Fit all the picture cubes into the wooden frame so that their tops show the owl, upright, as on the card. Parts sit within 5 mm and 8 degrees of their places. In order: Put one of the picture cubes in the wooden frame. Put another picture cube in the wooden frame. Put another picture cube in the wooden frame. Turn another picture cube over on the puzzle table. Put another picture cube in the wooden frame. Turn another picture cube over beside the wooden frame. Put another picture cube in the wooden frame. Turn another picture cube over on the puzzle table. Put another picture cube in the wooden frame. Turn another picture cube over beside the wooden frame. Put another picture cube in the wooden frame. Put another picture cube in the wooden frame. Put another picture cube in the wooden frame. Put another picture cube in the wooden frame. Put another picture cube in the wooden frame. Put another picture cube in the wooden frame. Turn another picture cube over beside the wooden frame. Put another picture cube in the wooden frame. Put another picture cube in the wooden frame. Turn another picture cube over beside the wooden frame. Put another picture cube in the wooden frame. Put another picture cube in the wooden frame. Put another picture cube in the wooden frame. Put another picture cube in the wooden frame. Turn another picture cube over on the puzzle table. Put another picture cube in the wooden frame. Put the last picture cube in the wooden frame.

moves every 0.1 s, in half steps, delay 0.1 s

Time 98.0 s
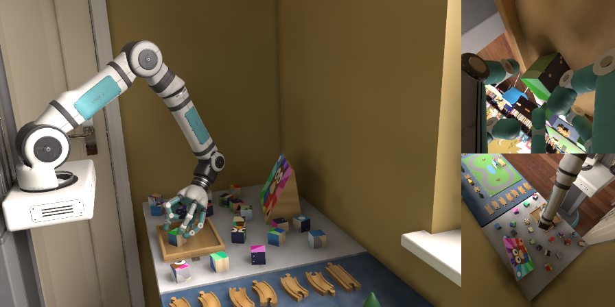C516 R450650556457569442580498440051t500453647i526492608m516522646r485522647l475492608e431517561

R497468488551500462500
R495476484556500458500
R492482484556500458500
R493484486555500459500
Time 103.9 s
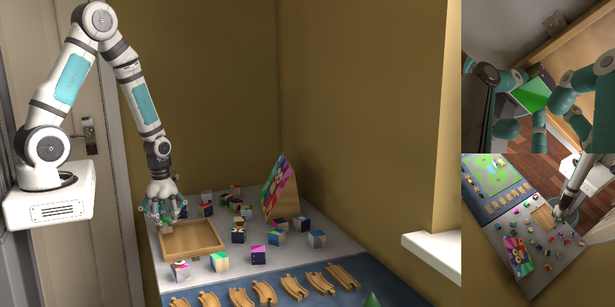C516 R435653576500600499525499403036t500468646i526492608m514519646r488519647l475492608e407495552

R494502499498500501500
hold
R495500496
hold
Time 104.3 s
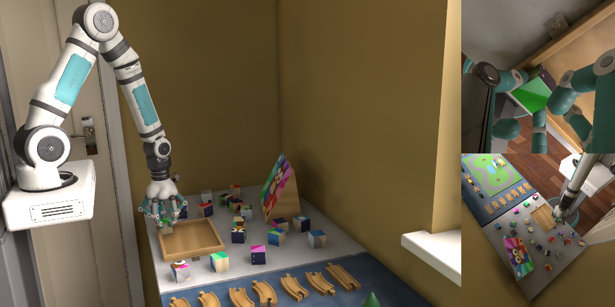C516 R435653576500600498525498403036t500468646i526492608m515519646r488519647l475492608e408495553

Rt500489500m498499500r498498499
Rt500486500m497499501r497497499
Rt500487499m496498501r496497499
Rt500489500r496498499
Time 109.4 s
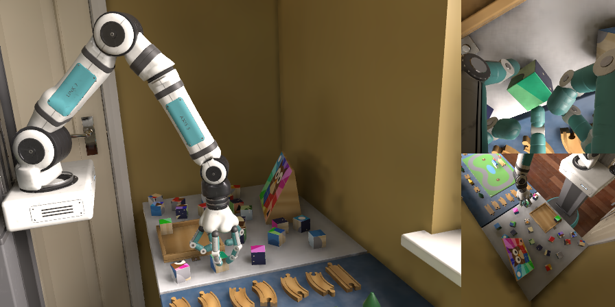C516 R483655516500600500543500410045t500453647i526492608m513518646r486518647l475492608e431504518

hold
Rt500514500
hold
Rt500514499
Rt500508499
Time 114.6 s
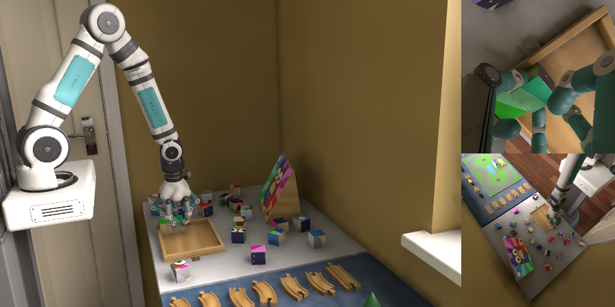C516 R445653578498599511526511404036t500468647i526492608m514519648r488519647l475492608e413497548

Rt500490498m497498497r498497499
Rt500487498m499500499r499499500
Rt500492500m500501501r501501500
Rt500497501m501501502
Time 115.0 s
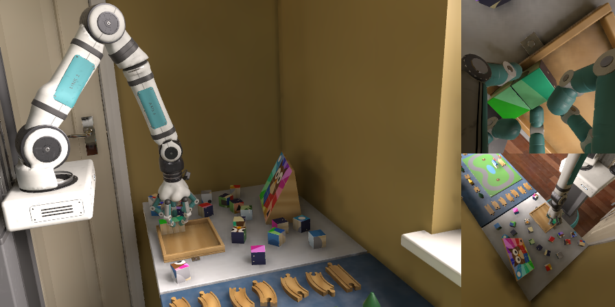C516 R445653577497599511526511404044t500453645i526492608m512517645r486516646l475492608e413497548

hold
hold
Rt500501500
hold
hold
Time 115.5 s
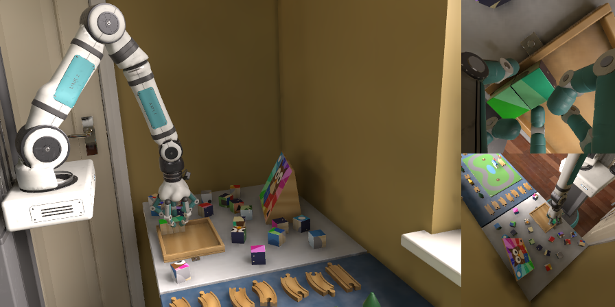C516 R445653577497599511526511404045t500452646i526492608m513518647r487517646l475492608e413497548

R499480498
R505460497500498500500
R536448486499494498500
R572448472499488498500
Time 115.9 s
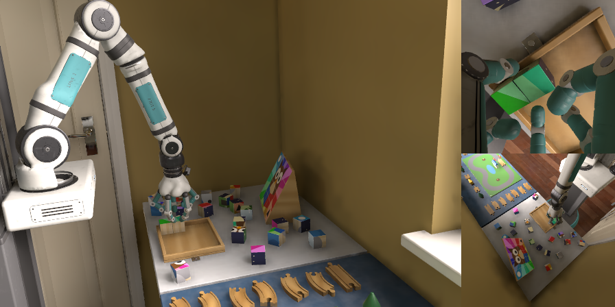C516 R448646577497599511528511405045t500452646i526492608m513518647r487517646l475492608e410494545

R605462463496478498500
R622478456495468496500
R630490453494464494500
R630494453494464494500
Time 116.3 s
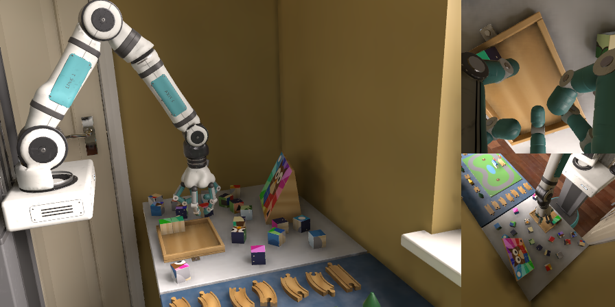C516 R473641568498600507547508412045t500452646i526492608m513518647r487517646l475492608e417497540

R628498454495462496500
R628500454495462496500
R628502454494462494500
R628506454494464494500
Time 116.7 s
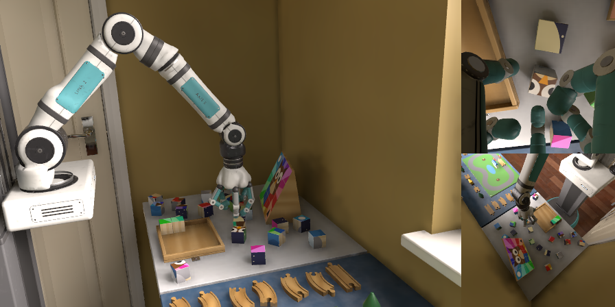C516 R500641559499600503570503429045t500452646i526492608m513518647r487517646l475492608e431506538

R624510455495470496500
R613512457496476498500
R585512469498486497500
R552510480
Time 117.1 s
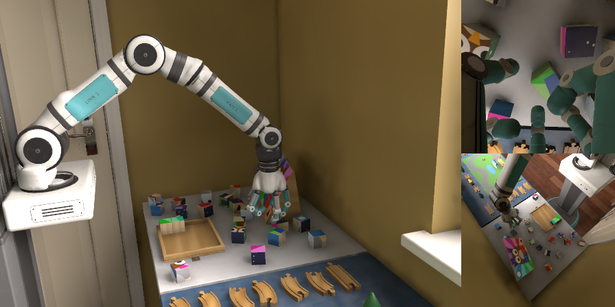C516 R524644551499600500582501442045t500452646i526492608m513518647r487517646l475492608e444520535

R523504492499500498500
R505500497
hold
hold
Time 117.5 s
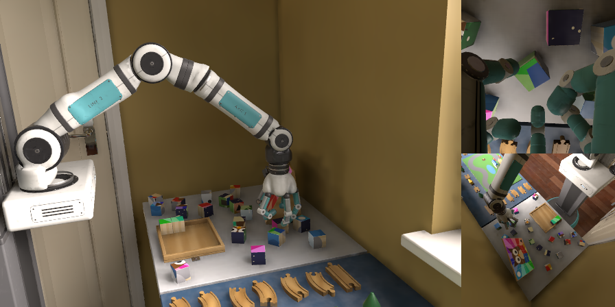C516 R527645550500600500582500442045t500452646i526492608m513518647r487517646l475492608e445523535

hold
hold
R499508498
R499520498
R499534498
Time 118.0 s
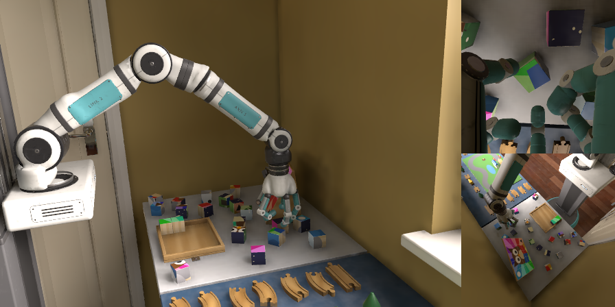C516 R527647550500600500582500442045t500452646i526492608m513518647r487517646l475492608e446524535

R497538499502500499500
R497534499
R497524499
R499512498
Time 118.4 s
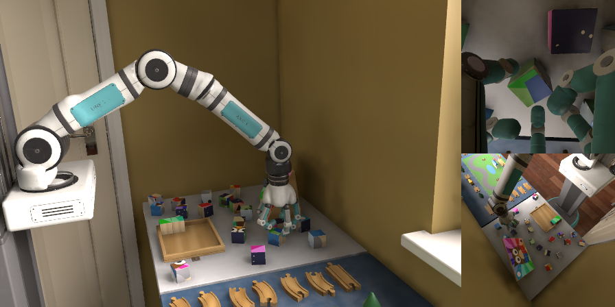C516 R527654550500600500582500442045t500452646i526492608m513518647r487517646l475492608e448527535

hold
hold
hold
Rt500513501
hold
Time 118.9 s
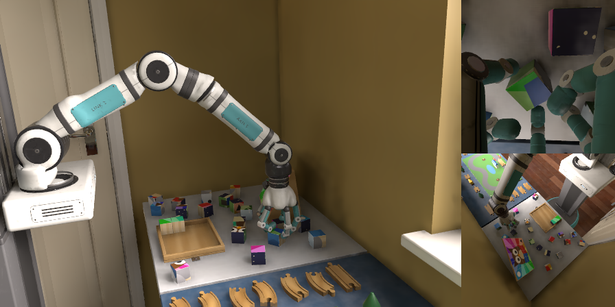C516 R527655550500600500582500442043t500455647i526492608m513518647r487517646l475492608e448528535

Rt500514500
Rt500508499
Rt500510498m501500500r500501501
Rt500513497m501499499
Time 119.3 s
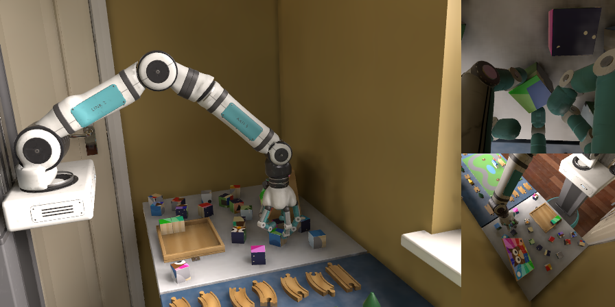C516 R527655550500600500582500442037t500466647i526492608m513519647r487519647l475492608e448528535

Rt500515496m501498498r499499501
Rt500515495m501495497r499496500
Rm500491496r498492498
Rt500511495m500487496r499487496
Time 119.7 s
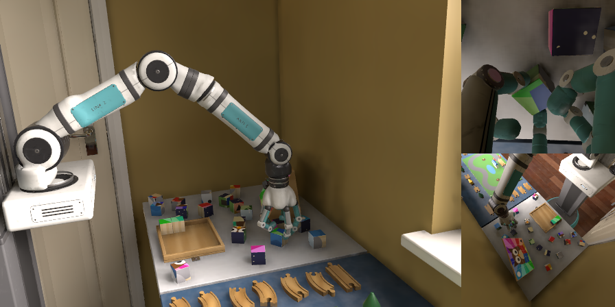C516 R527655550500600500582500442038t500471647i526492608m514522647r487523649l475492608e448528535

hold
hold
R497480499
R494458499
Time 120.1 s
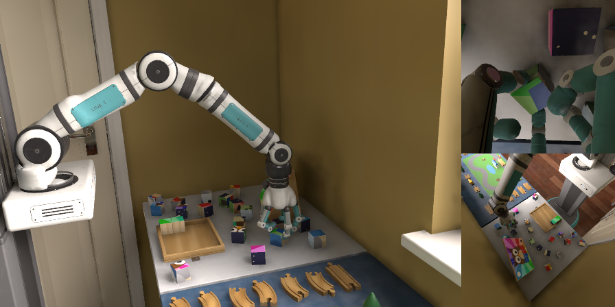C516 R527654550500600500582500442037t500469647i526492608m514520647r486520648l475492608e448527535

R488424500
R472406501501504502500
R433420508506512501500
R394452514509520503500
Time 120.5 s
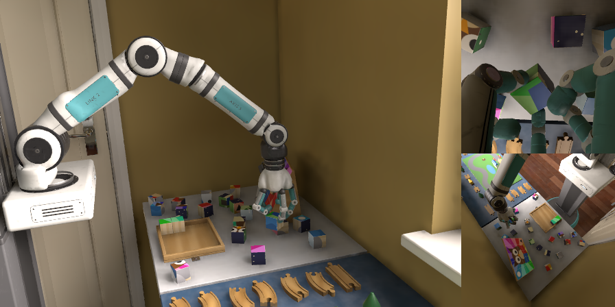C516 R520638551500600502579501439037t500469647i526492608m514520647r486520648l475492608e439514534

R375476517513526506500
R371486518515532509500
R371494518517534511500
R371496518517534511500
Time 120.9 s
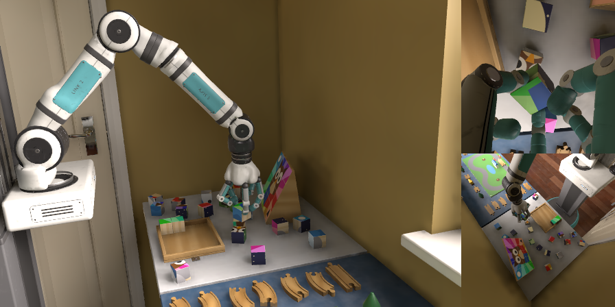C516 R493634555497599513564512424037t500469647i526492608m514520647r486520648l475492608e424500532

R370498516517534511500
R371500515516534513500
R372504517516534513500
R372506517516532513500
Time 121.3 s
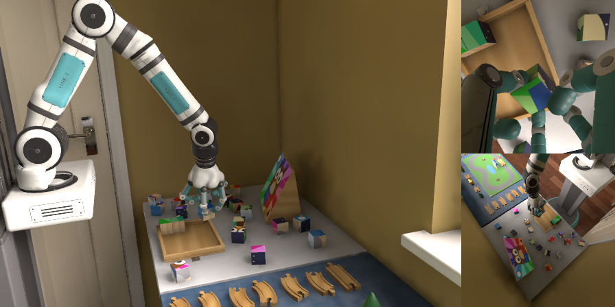C516 R466634559494597525542525413037t500469647i526492608m514520647r486520648l475492608e411491530

R377510516513526513500
R387514514509520511500
R417518512504512507500
R451518506502504503500
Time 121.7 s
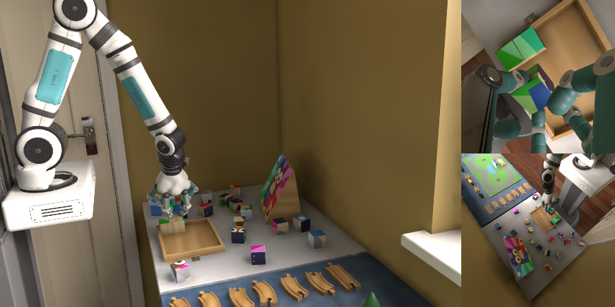C516 R443637562492594532526533409037t500469647i526492608m514520647r486520648l475492608e403488530

R478512500
hold
hold
hold
R500508500506500501500
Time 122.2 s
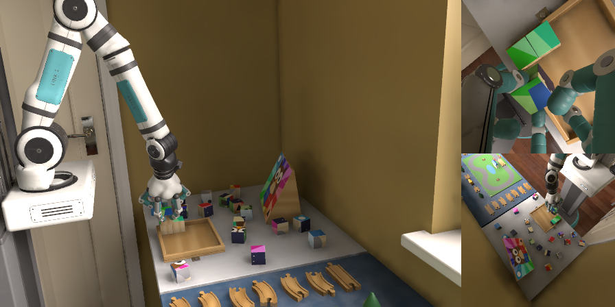C516 R440639562491594533526534409037t500469647i526492608m514520647r486520648l475492608e404488530

R502520499508500502500
R501536497508500502500
R501546497507500503500
R499544498
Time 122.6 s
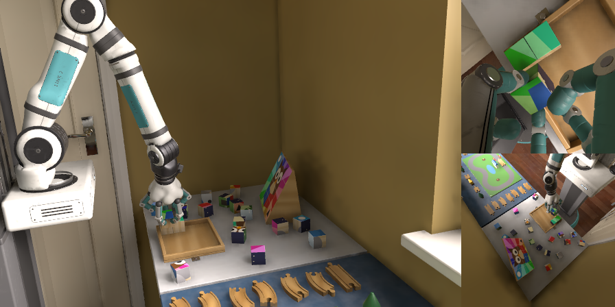C516 R440645563490592537525539411037t500469647i526492608m514520647r486520648l475492608e414493531

R497536499
R493524500
R491514501
R494506502
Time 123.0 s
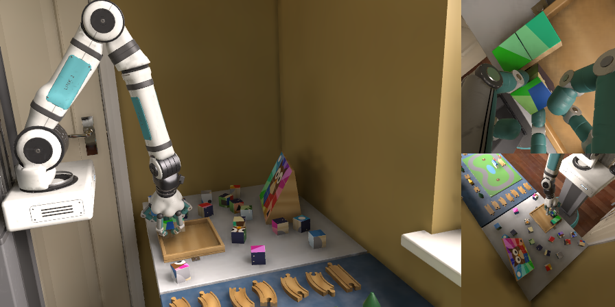C516 R440652563489592538525540412037t500469647i526492608m514520647r486520648l475492608e420497533

R496504501
hold
hold
Rt500487500m499498500r501498498
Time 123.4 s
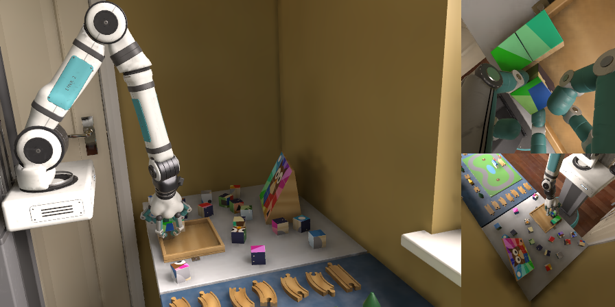C516 R439653563489592538525540412037t500469647i526492608m514520647r486520648l475492608e420497533

Rt500490498m499496500r501497497
Rt500492497m498496500r501497497
Rt500488498m499498500r500499499
R499498498t500490500m500501500r500501501
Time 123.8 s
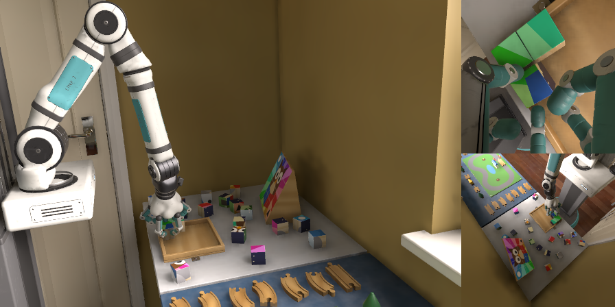C516 R439653563489592538525540412039t500459645i526492608m513516647r488516645l475492608e420497533

Rt500494501
Rt500500501r500501501
Rt500502501
hold
Rm500501500
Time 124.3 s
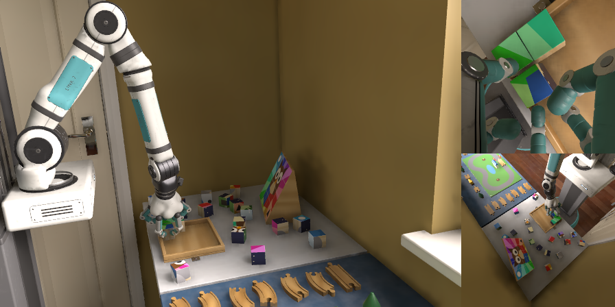C516 R439653563489592538525540412045t500453647i526492608m513518647r487518646l475492608e420497533

Rt500501500
hold
R499496498
R499482498
R502464499499498498500
R527446504498490494500
R556440509498476489500
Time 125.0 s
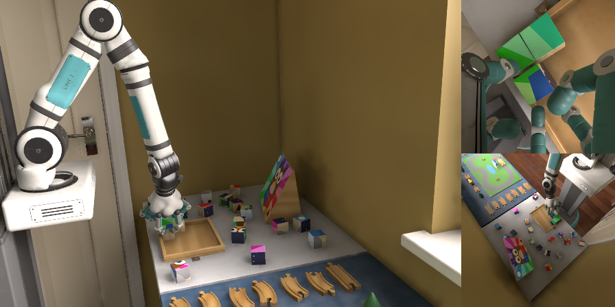C516 R440648563489592537526539412045t500453647i526492608m513518647r487518646l475492608e414493532

R588454517496456479500
R610476521492436469500
R619492525489426469500
R621498524487424470500
